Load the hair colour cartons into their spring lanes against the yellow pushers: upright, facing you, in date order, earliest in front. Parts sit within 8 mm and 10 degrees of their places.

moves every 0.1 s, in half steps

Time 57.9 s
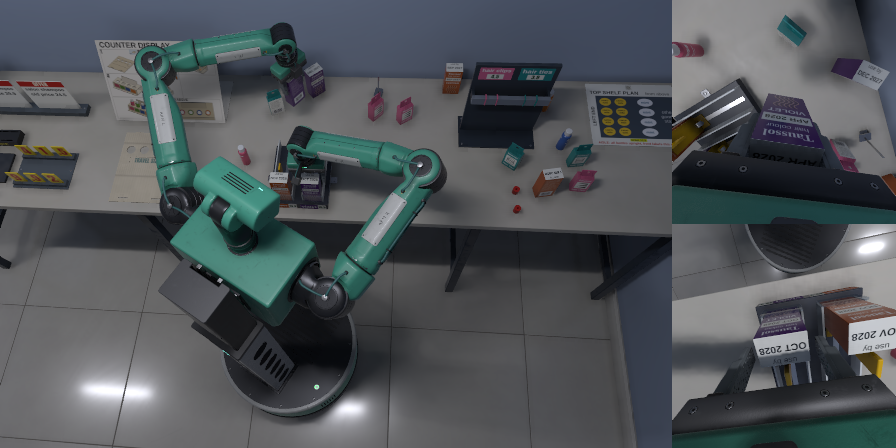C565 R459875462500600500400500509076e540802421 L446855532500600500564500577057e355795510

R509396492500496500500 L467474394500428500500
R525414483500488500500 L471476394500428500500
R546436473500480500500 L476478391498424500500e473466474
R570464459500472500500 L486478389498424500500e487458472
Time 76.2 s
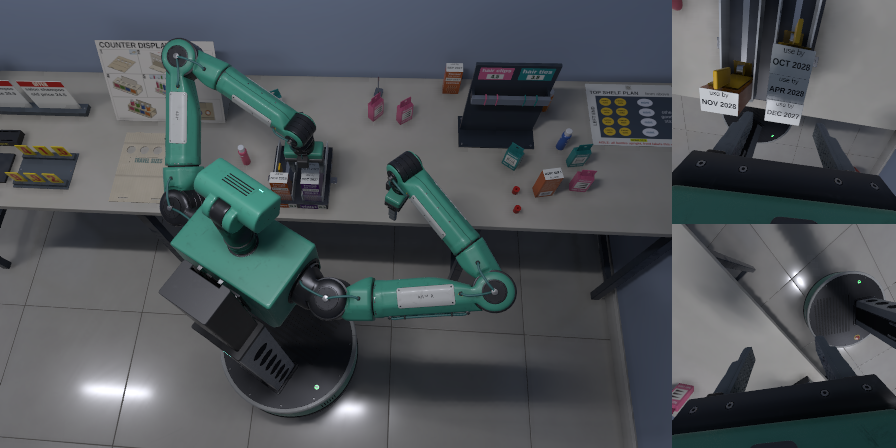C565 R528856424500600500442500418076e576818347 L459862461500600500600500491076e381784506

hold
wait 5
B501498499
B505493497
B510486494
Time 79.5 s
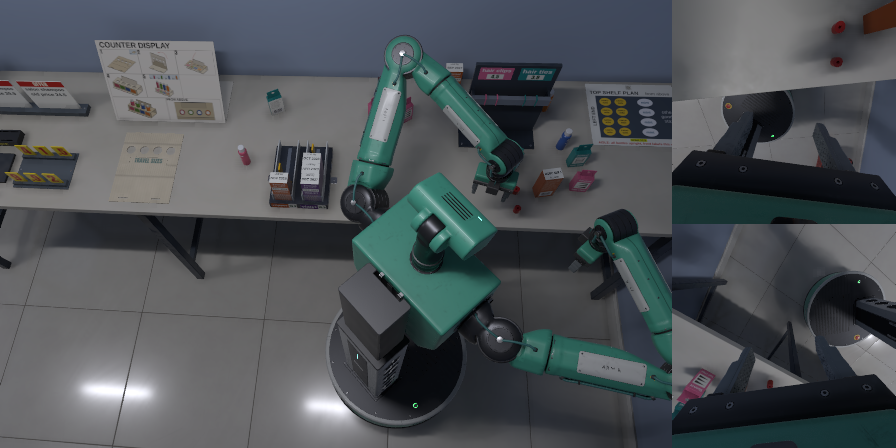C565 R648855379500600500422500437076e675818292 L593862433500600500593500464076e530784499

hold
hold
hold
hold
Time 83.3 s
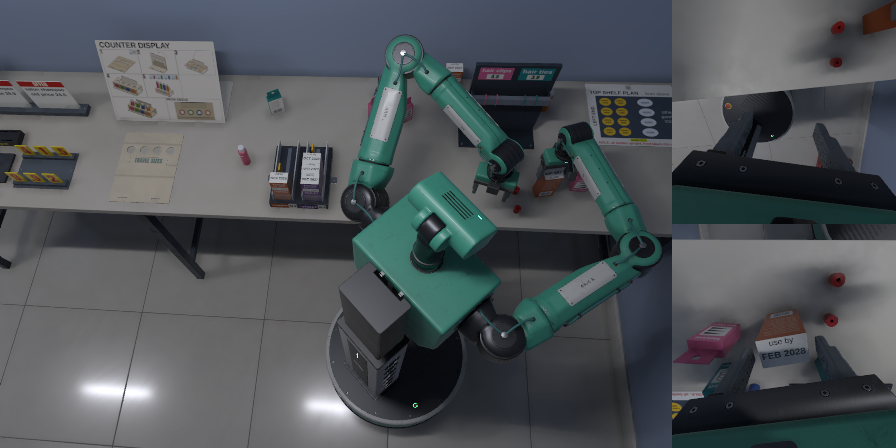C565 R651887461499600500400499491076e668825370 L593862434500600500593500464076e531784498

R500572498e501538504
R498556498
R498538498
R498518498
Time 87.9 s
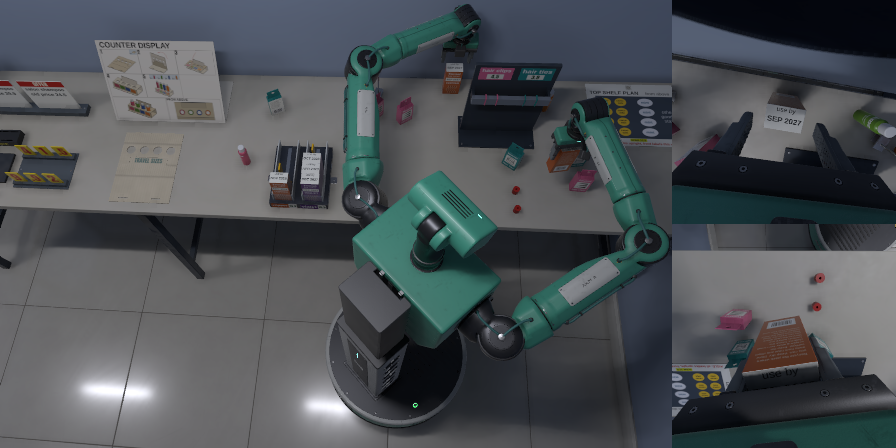C565 R650857462500600500400500491057e665811369 L584875570501599513600500491076e503812515

hold
hold
hold
hold
L501496496
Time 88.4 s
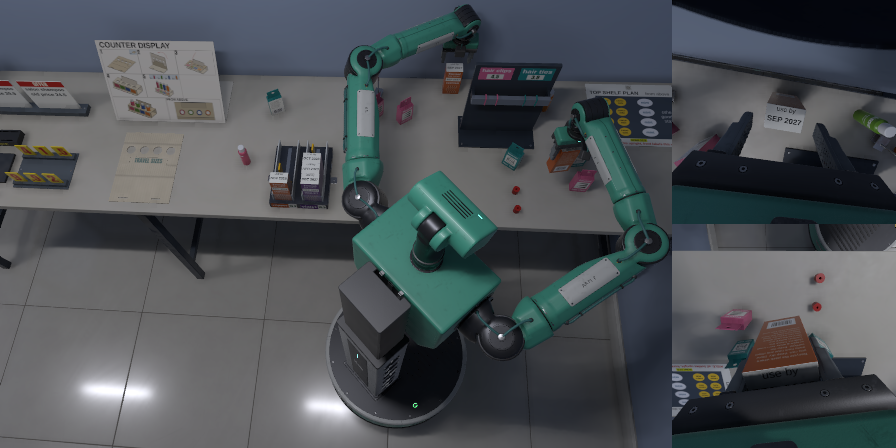C565 R650857462500600501400500491057e665811369 L584875570501599514600500491076e503812515

L501494494
L501494494
hold
hold
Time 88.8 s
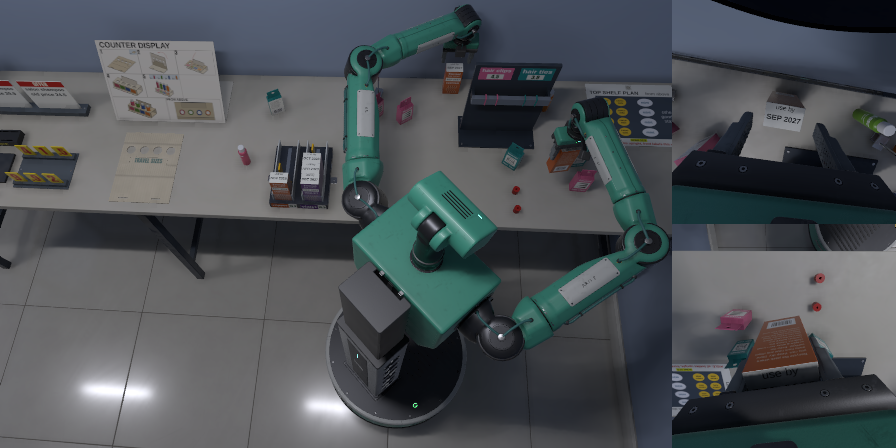C565 R650857461500600501400500491057e665811369 L584874570501599514600500491076e503812515

L501514496
L502534498
L502556498
L502570498e515524503
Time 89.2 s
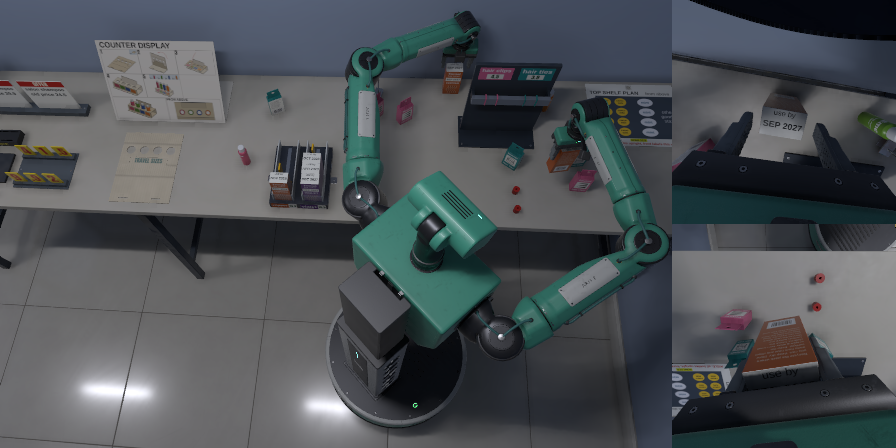C565 R650857462500600501400500491057e665811370 L585883570501599514600500491076e503815516

L499578496
L499570496
L499554496
L499536496
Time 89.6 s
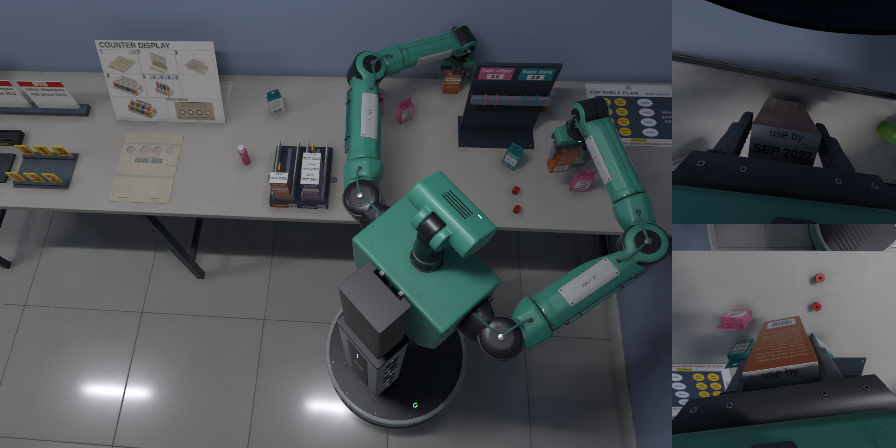C565 R650857462500600501400500491057e665811369 L585897570501599514600500491076e505820517

L500514498502500498500
hold
hold
L499496496500500500478
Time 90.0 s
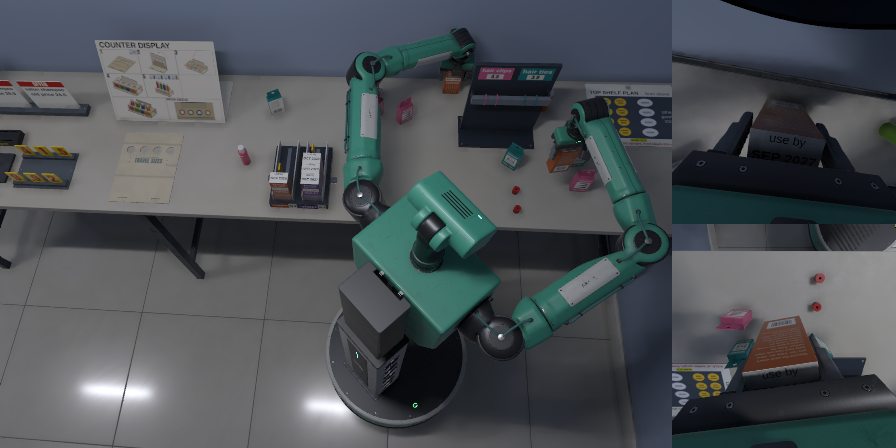C565 R650857461500600501400500491057e665811369 L585898570502599514600500491076e504821517

hold
hold
hold
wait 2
R499474496 L500472498
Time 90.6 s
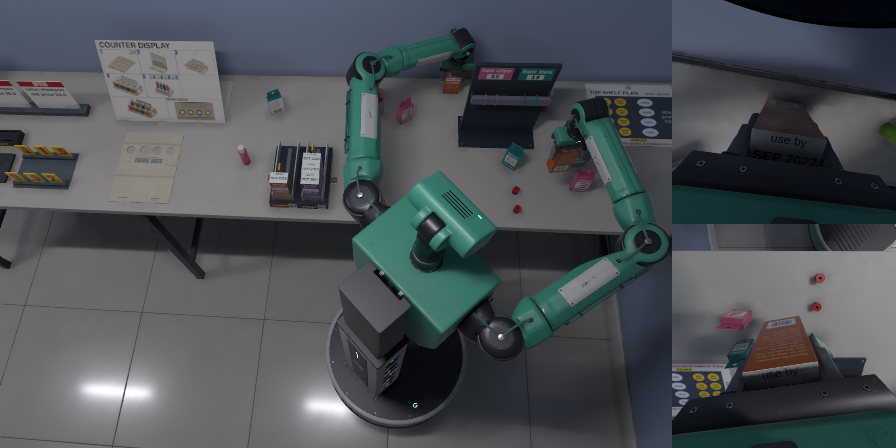C565 R650857461500600500400500491057e665811369 L585898570501599514600500491057e504821517

R500446498 L500444498
R499412496 L499408496
R497394496 L499388494e503458491
R499382496 L501376496e508454490
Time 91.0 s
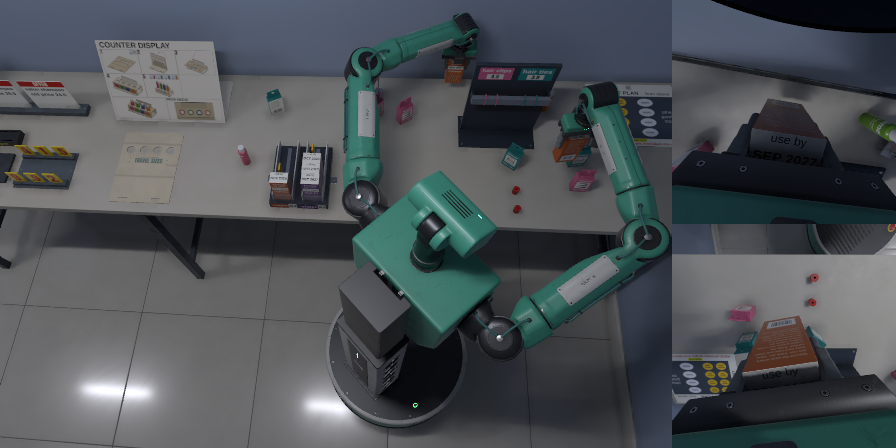C565 R650838462500600501400500491057e662804370 L585879570502599514600499491057e503815516

R499384496 L501376496e512456490
R500386498e454428514 L499380494e512458490
R500392498e450428515 L496384491e508460488
R497412496500500498500e456442514 L481404473e488466490
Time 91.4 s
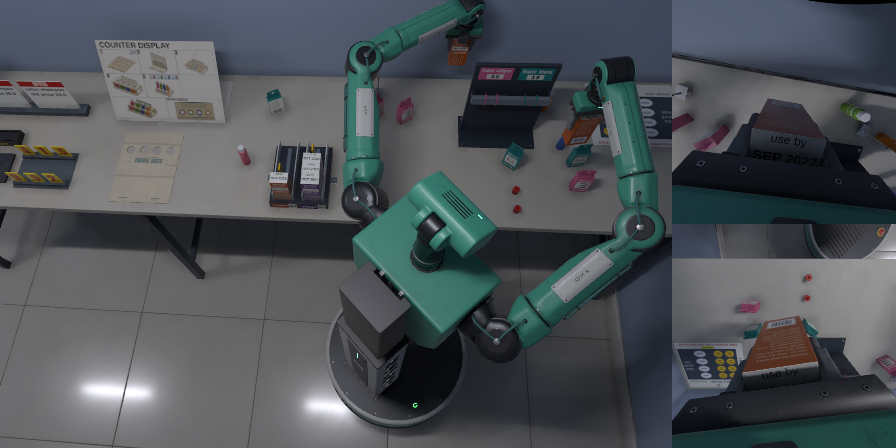C565 R650816462499600500400499491057e654790372 L584856569502599514600499491057e503806513

R499440496e464460515 L467426453
R499470496e477478508 L451458430
L437482412
L432496403
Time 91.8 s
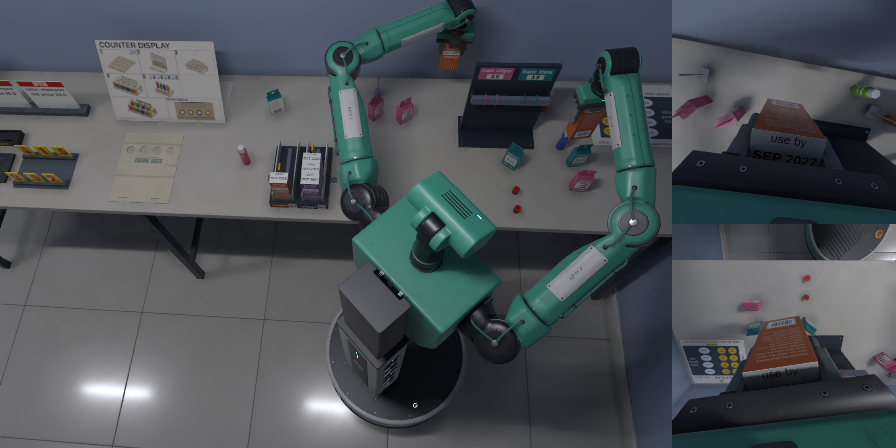C565 R650811462500600500400500491057e649784373 L573848554502599515600500491057e488803511

R499498496 L431498401
L431500401e418520486
L434498404e426520485
L448498424
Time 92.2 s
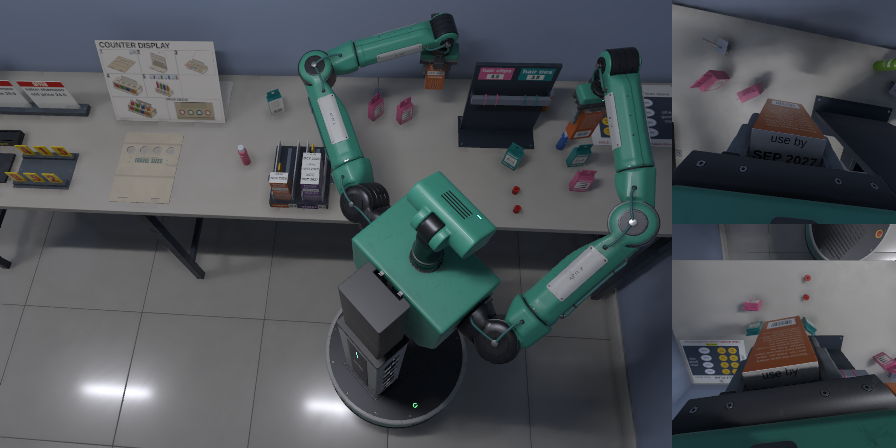C565 R650810462500600500400500491057e649784373 L560848535502599515600500491057e470807509

L464498446
L482500471
hold
hold
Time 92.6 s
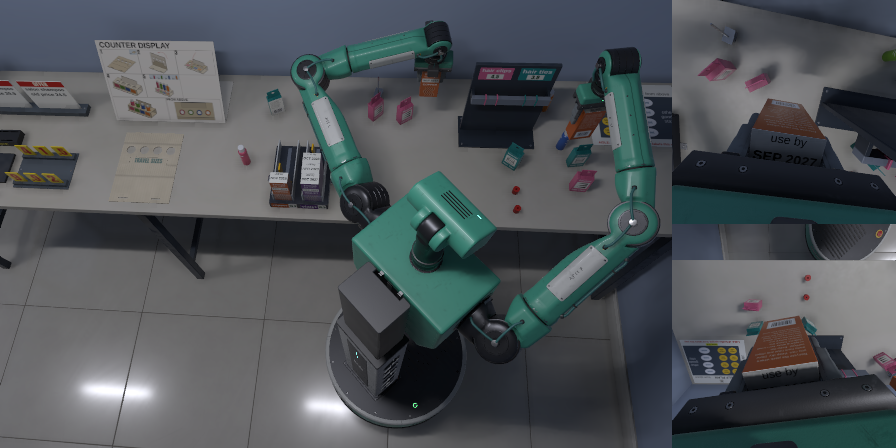C565 R650811462500600500400500491057e649784373 L557848530501599514600500491057e465810507

L499498496
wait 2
R499496494
R501496494
hold
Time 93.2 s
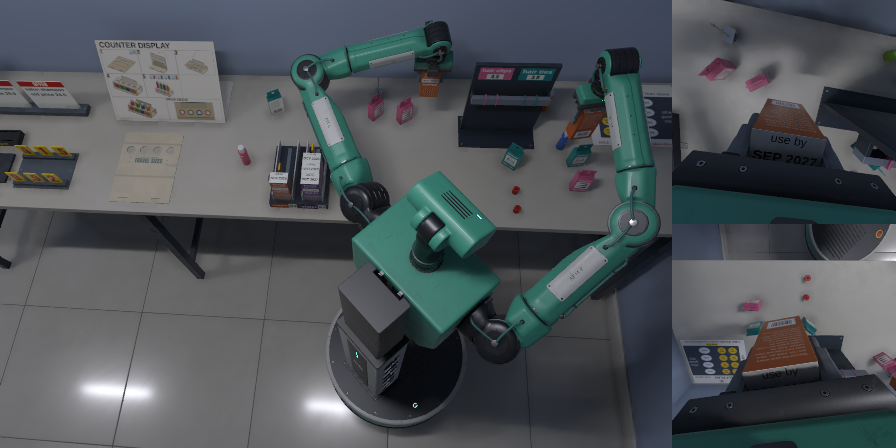C565 R650810462500600500400500491057e650784372 L556848530501599514600500491057e465810507

hold
hold
B500500502
B499501508
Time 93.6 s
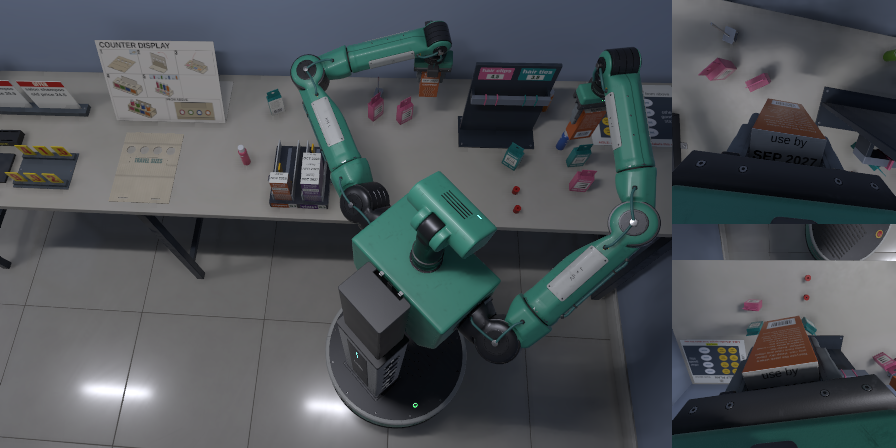C565 R650810462500600500400500490057e650784373 L556848530501599514600500492057e465810507

B497503518
B496505528
B494506537
B493507545
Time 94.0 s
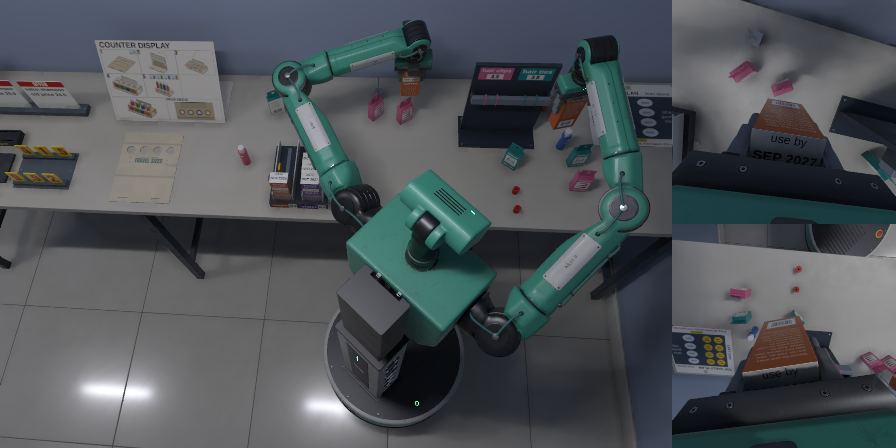C565 R637810473500600500402500482057e646784382 L538849533500599514600500500057e451810503

B491508554
B491509561
B489510568
B488511574
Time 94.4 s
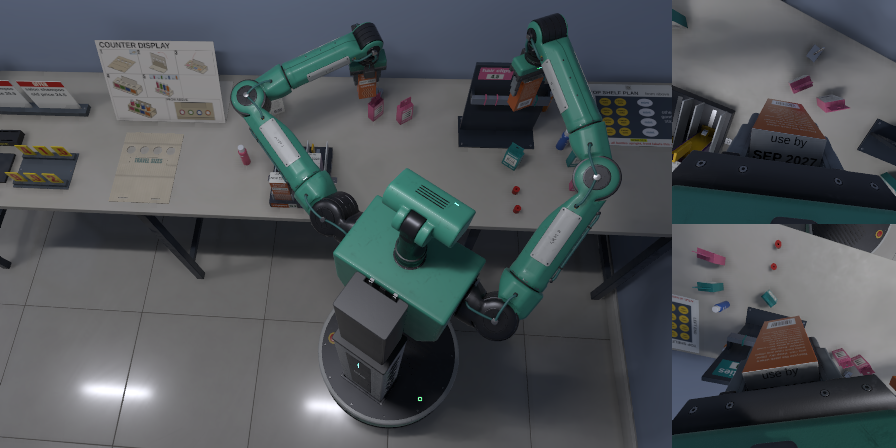C565 R610811491500600500407500464057e635784402 L501849532497599514598500518057e423810488

B488511578
B487511582
B487512584
R503498493 B486513586
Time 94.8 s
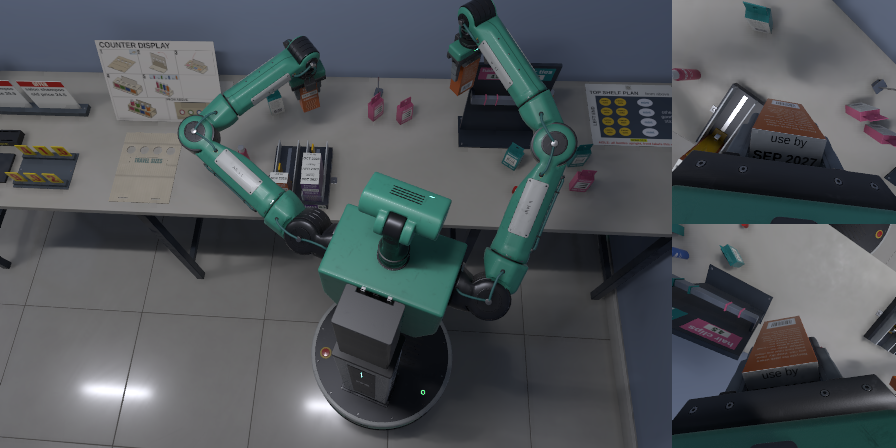C565 R569810506500600500418500443057e615784425 L454848521494599513591500541057e389810460

B486513586
B486512585
B487511582
B488511580
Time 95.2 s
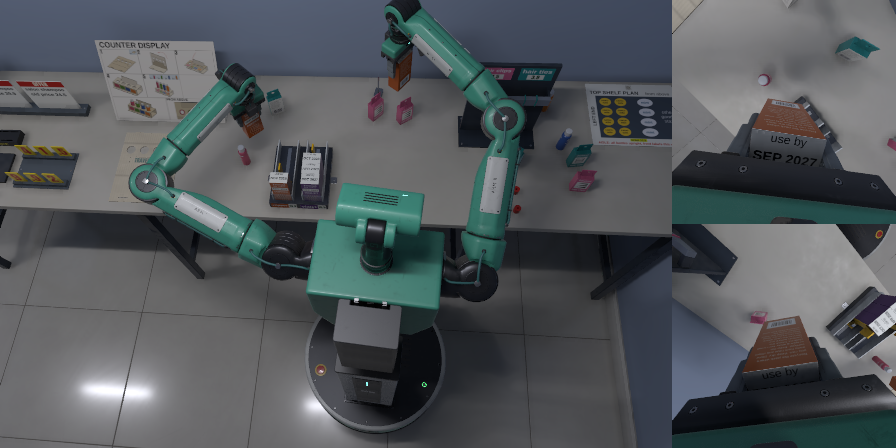C565 R524810512500600500434500425057e589784445 L409849498492599511579500562057e361810423

B488511575
B489510570
B490509562
B492508556
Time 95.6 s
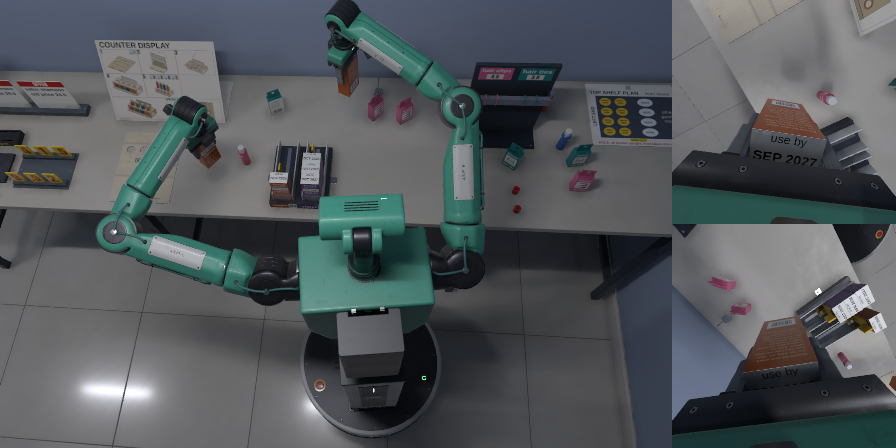C565 R488810508500600500450500414057e564784455 L378849472490599509565500576057e345810388

B493507547
B494506540
B495505531
B497503521
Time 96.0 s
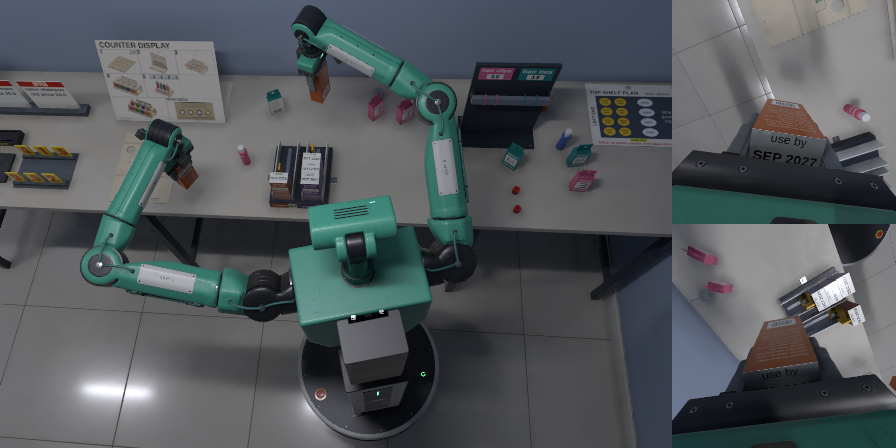C565 R470810504500600500459500409057e548784459 L364849456489599508557500582057e339810367

B499502510
hold
hold
hold
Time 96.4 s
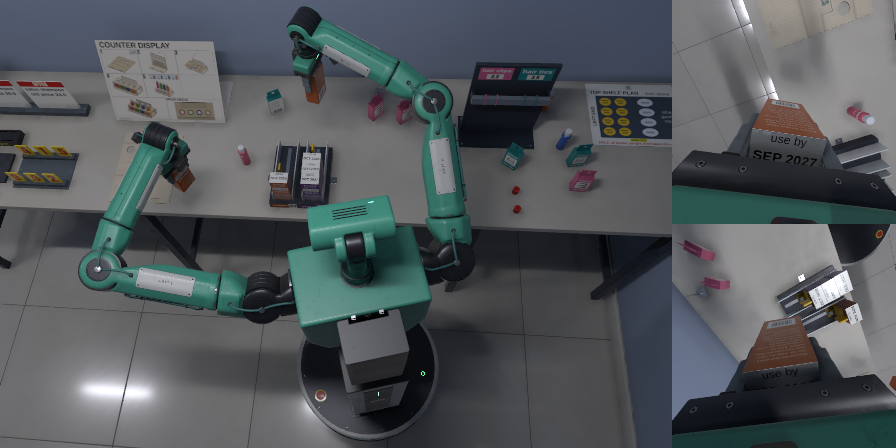C565 R468811504500600500460500408057e546784460 L362848455488599508556500583057e338810363

hold
R501498492500498500500
R493510481500484500500
R484524466500468500500
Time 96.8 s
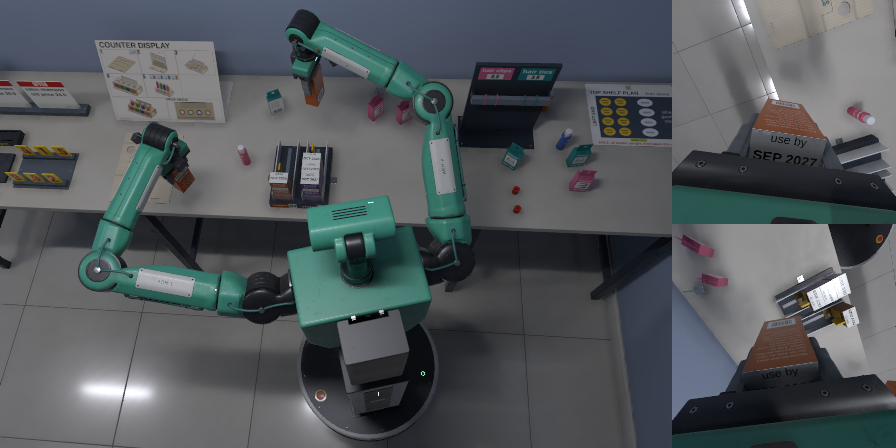C565 R466812501500600500467500406057e546784460 L362848455488599508556500583057e338810363

R470538445500448500500
R458548426500432500500
R451556417500424500500
R451556417498424500500
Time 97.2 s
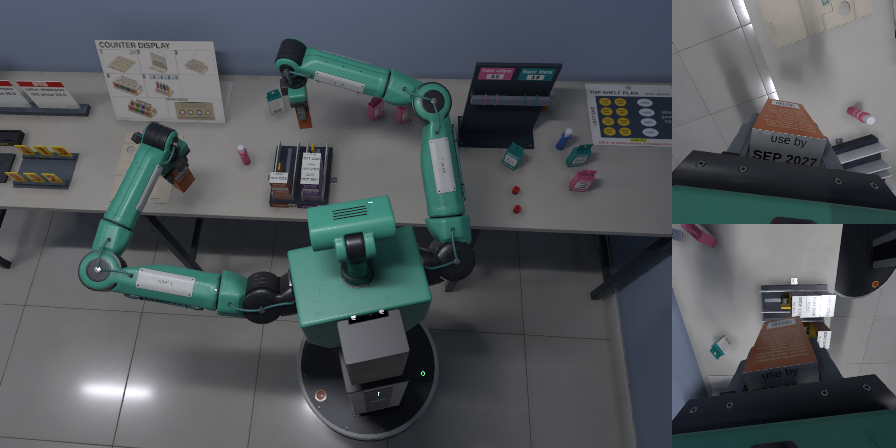C565 R457823487500600501515501401057e545788462 L362848455488599508556500583057e338810363

R451556417498422500500
R452556417498422500500
R452556417500424500500
R452556417500424500500e456530504
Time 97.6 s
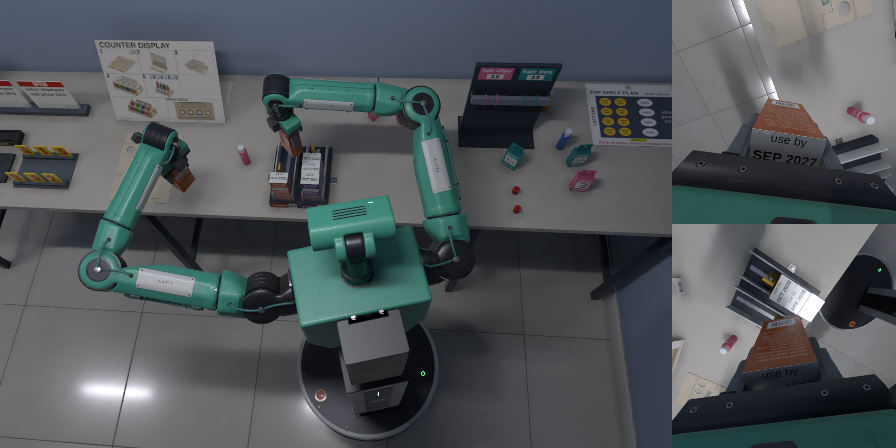C565 R447835470500600501565500424057e539795465 L362848455488599508556500583057e338810363

R451556417500422500500e451528501
R451556417498424500500
R453560421498426500500
R459568428498432500500
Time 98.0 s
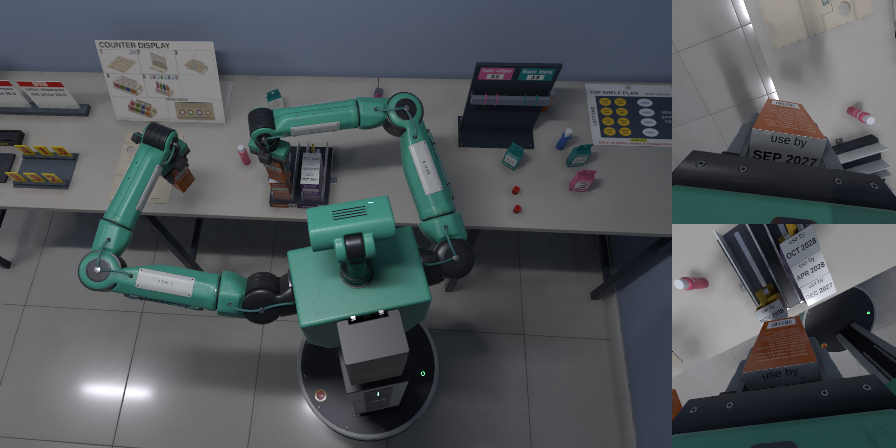C565 R436848454500600500595500468057e529801465 L362848455488599508556500583057e338810363

R467582443500446500500
R478592459500462500500
R491590481500480502500
R501578504
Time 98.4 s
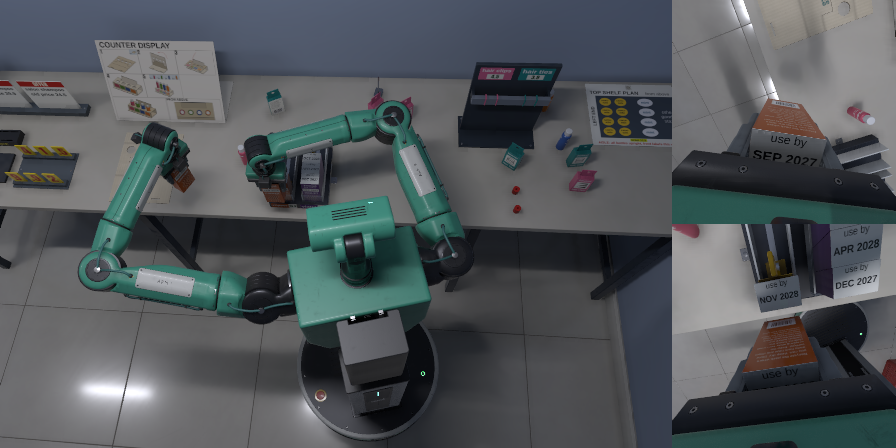C565 R431864447500600500600500491057e522812466 L362849455488599508556500583057e338810364

R507550527
R509526547
R509506559
R509502559500500500500
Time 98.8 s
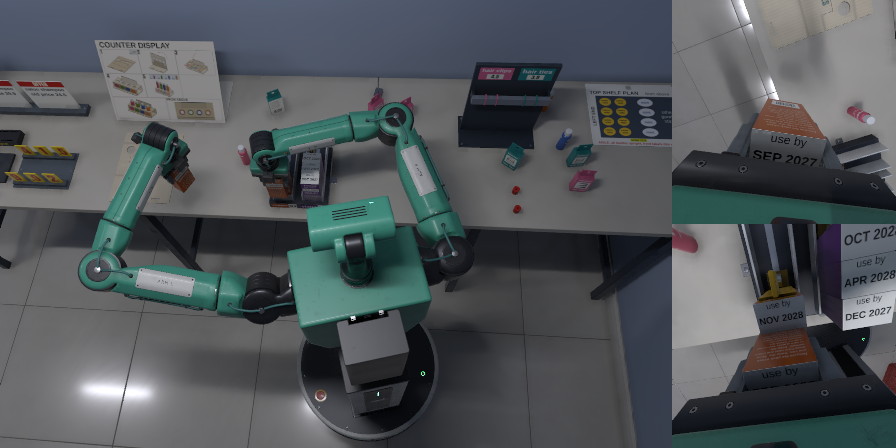C565 R432872457500600500600500491057e525817468 L362848454488599508556500583057e338810364

R507500550
R507500537
R506498519
hold
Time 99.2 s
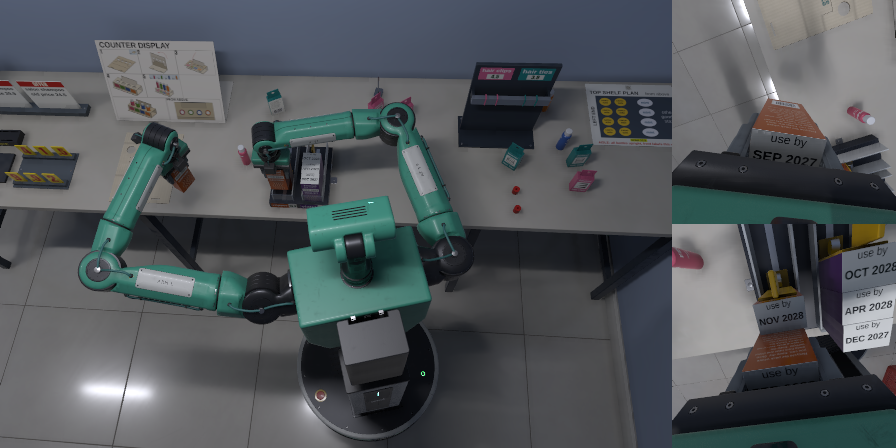C565 R433872463500600500600500491057e526818468 L362848455488599508556500583057e338810364

hold
R505510503
R507522503
R507532503
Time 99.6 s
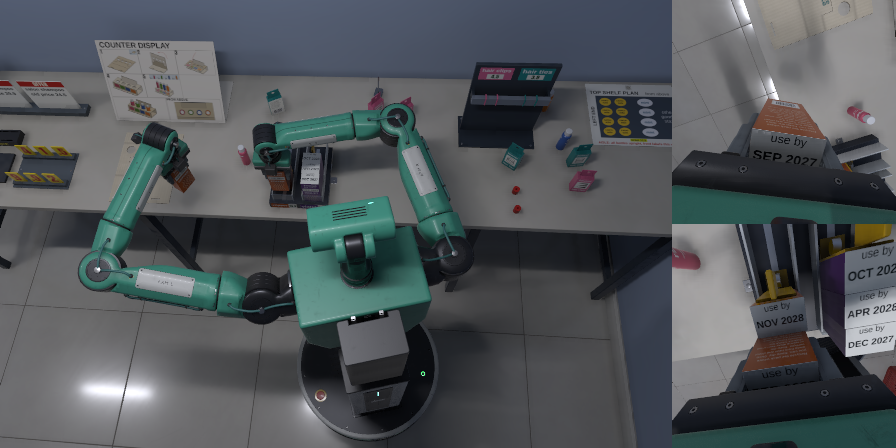C565 R433876463500600500600500491057e526819469 L362848455488599508556500583057e338810364

R504538501
R504546501
R504550499
R504546497
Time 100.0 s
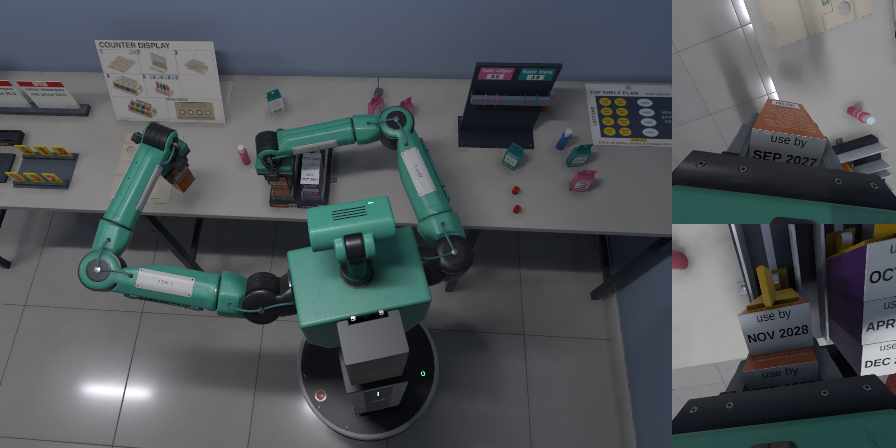C565 R433885464500600500600500491057e526824470 L362848455488599508556500583057e338810364

R503540495
R503522495
hold
R502498498
hold
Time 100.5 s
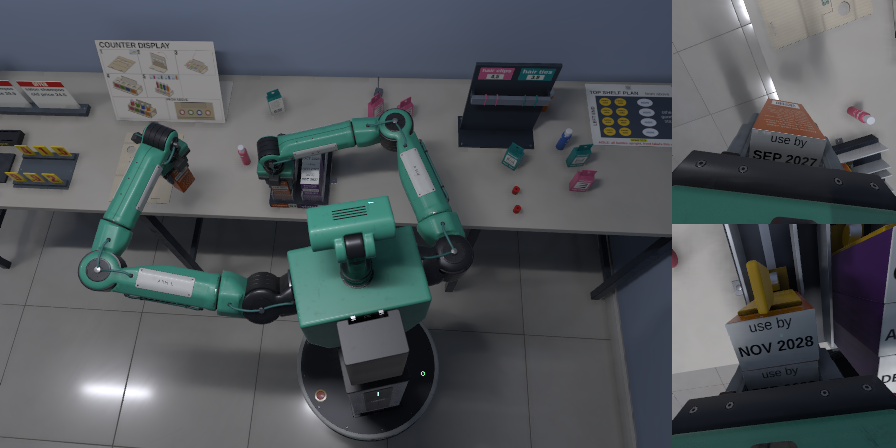C565 R434890463500600501600500491057e526827470 L362848455488599508556500583057e338810364

R502498500500500500519
R502498498
hold
hold
hold
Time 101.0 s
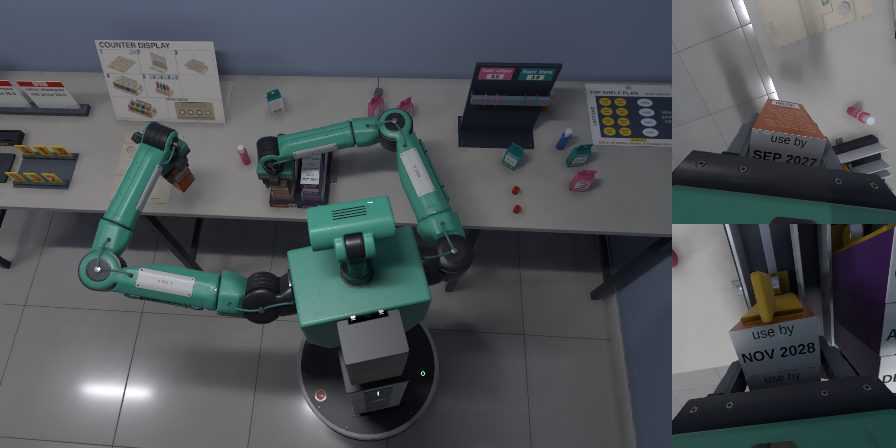C565 R433890463500600501600500491076e526827470 L362848455488599508556500583057e338810364

hold
R504492497
R504474499
R502450502 L508496499500502500500
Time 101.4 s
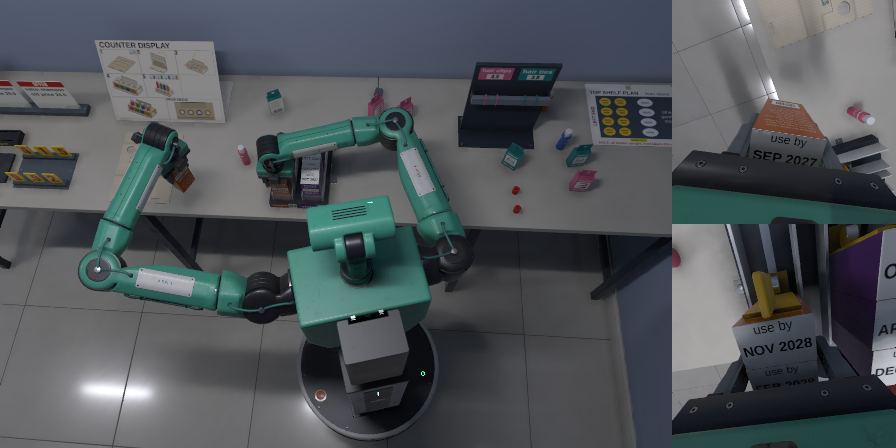C565 R434887463500600500600500491076e526826470 L362848455488599508556500583057e338810364

R502418502 L526498495500510500500
R504394499 L552500493500520500500
R508388497500502500500 L581500487500534500500
R518392497500506500500e510442490 L605500485500544500500
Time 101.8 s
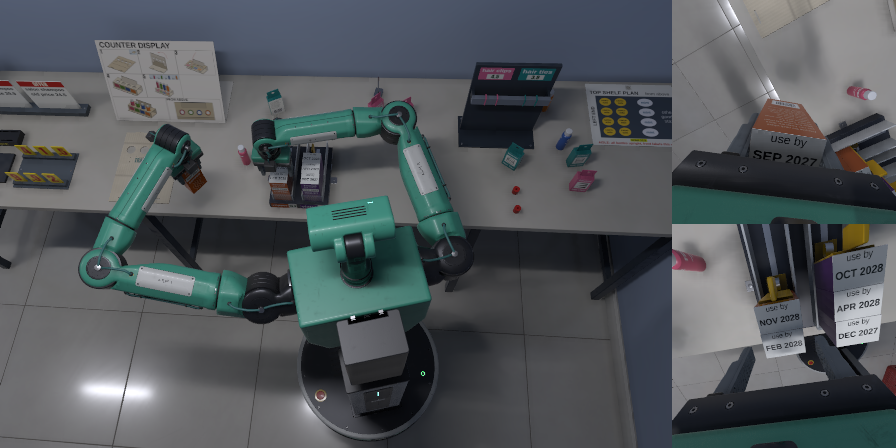C565 R434866463500600500600500490076e527816468 L374849453490599510570500571057e338809365

R544416494500516500500e534450498 L615502485500550500500e511476528
R570444491500528500500 L618504487500550500500e514472534
R596472491498538500500 L620504486500550500500e515474540
R610488490498544500500 L617504485500550500500e520472545
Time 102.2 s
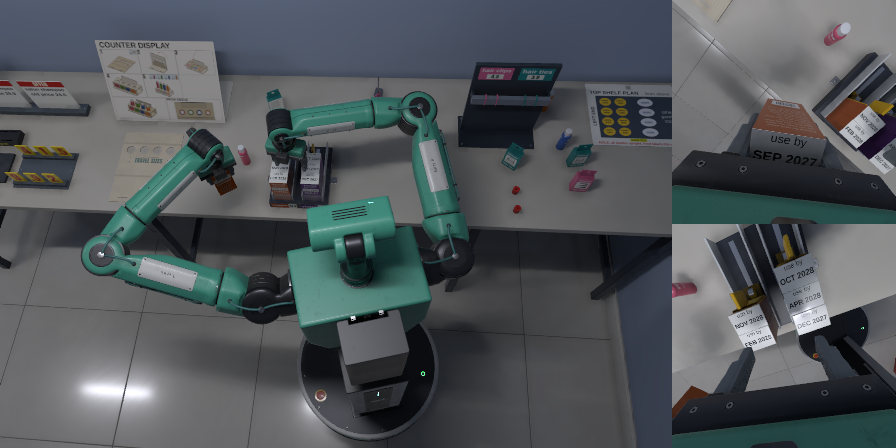C565 R447856462500600500596500473076e539807469 L395850451493599513589500546057e341804372

R618496487500546500500 L615504483500550498500e523470547
R619500485500548498500 L615504483500550498500
R619500485500548498500 L615508483500548500500
R618500487498546500500 L609518486500546500500
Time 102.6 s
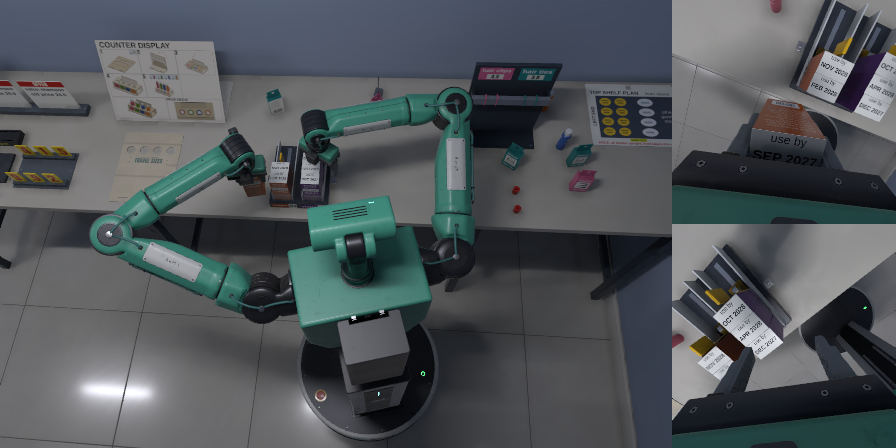C565 R473856459500600500579500439076e562806470 L421852447498599514600501508057e347797383

R618500487498546500500e615494483 L587540488500538498500e531488557
R616500487500546498500 L561564491500526498500
R614498488500546498500 L534578496500514500500
R607498487500544500500 L515580505
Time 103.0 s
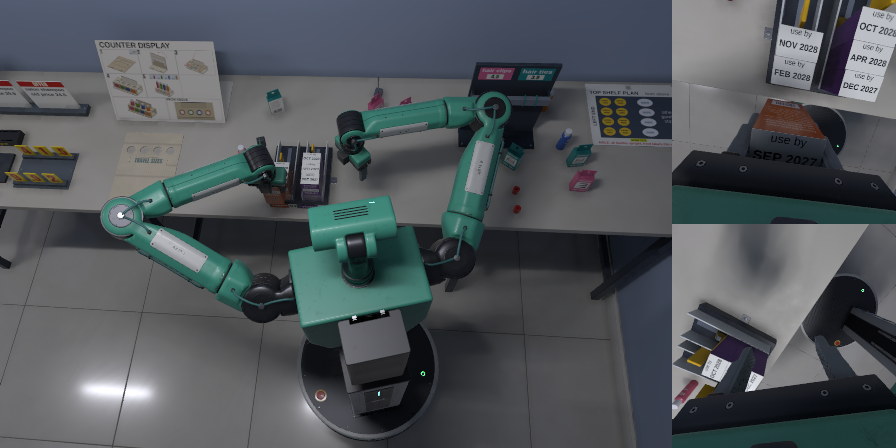C565 R497856457500600500555500417076e586805465 L432866446501599514600501491057e351798393

R588498490500536500500 L507556527
R560498493500524498500 L505528548e514508534
R530498497500512498500 L504510558e521500535
L503502560e523500535
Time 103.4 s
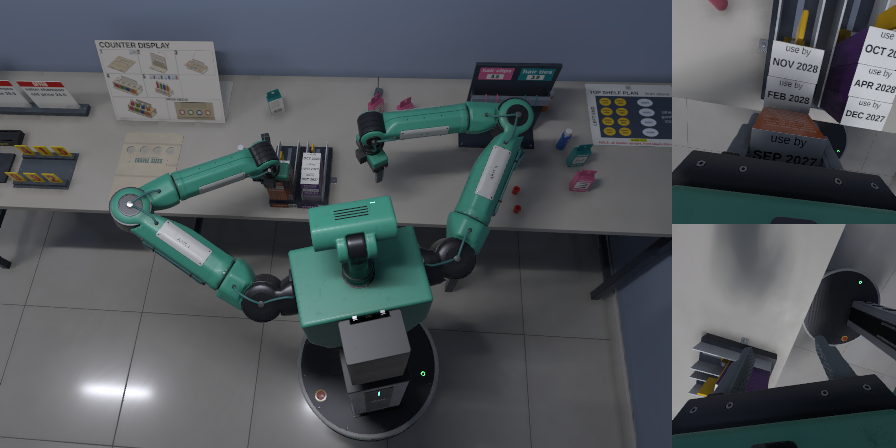C565 R508856456500600500542500409076e600806460 L434873456501599513600500492057e354800401

R500500498 L503500550e518502529
L502500536e512502520
L502498520e508498511
Le503502506
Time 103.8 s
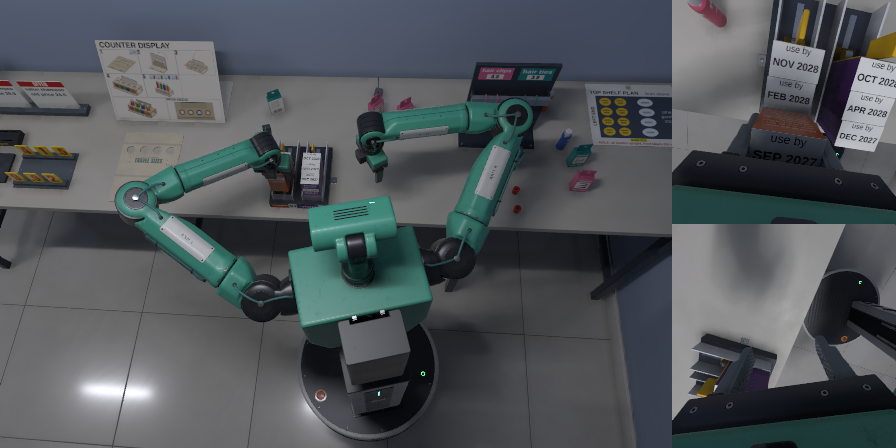C565 R508856456500600500542500409076e600806460 L434873462501599513600500492057e357800405

hold
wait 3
R500498500
R498500500
hold
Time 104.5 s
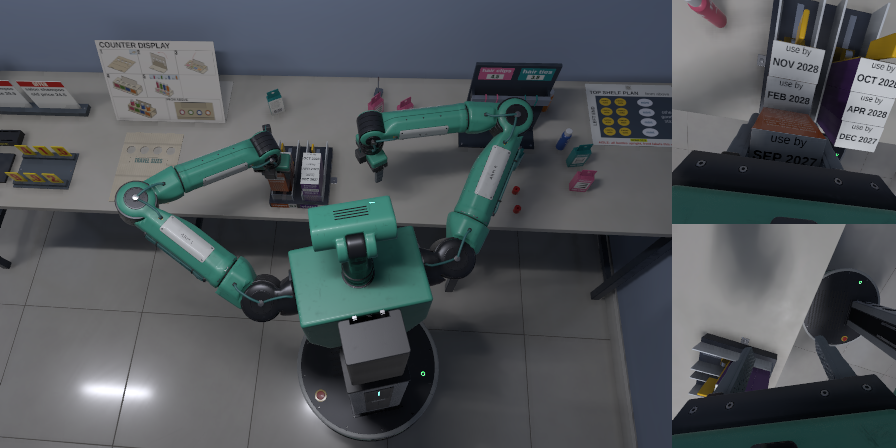C565 R507856456500600500542500409076e600806460 L434873462501599513600500492057e357800405

hold
hold
L503500506
L504506511
L502512512
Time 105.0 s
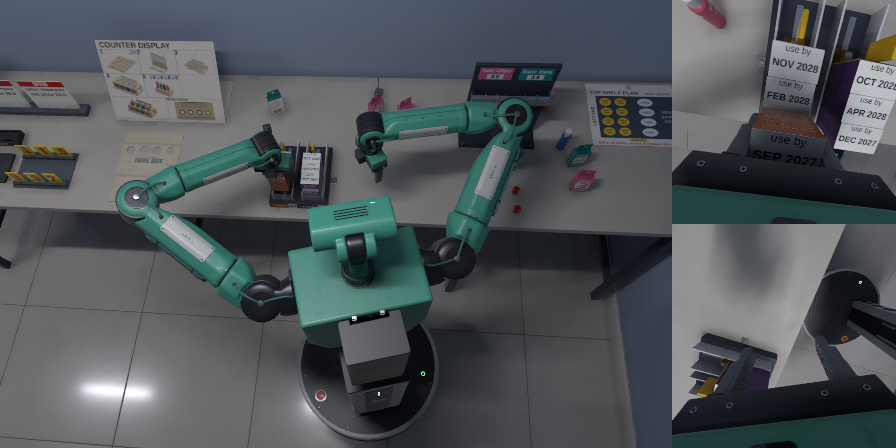C565 R507856456500600500542500409076e599806460 L434874463501599513600500492057e357801406

L501518506
L500526502
L500536500
L500546498e502518512
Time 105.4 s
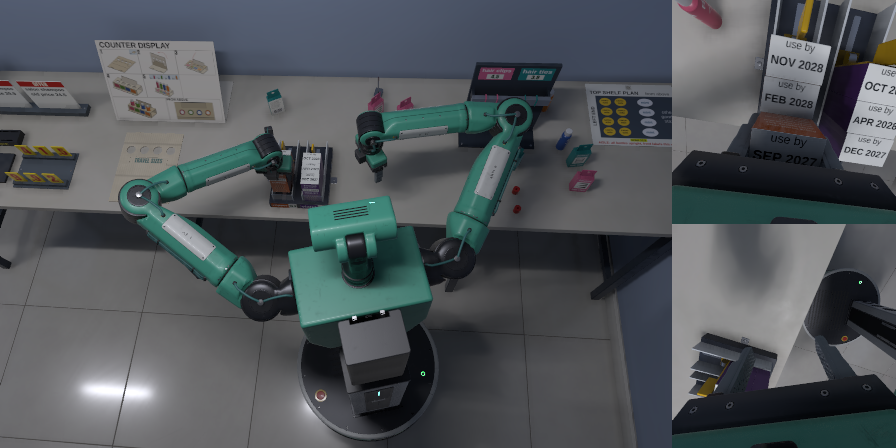C565 R507856456500600500542500409076e599806460 L434879464501599514600500492057e358803408

L500550498e504516513
L501546496
L501540494
L501524494
